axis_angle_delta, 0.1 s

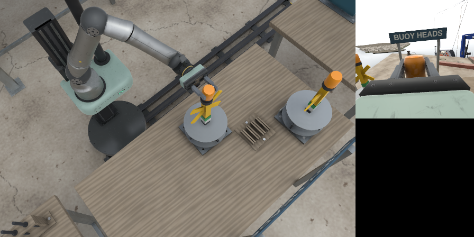R 574 329 1142, 99 -4 13, -4 -100 -1, 50. Base. Camera 958 -67 2178, -34 21 -92, 64 76 -7

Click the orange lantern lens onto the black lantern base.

position: -0.3 -0.1 -0.2; rotation: -0.03 -0.98 0.20 0.2; gripper: 4.0
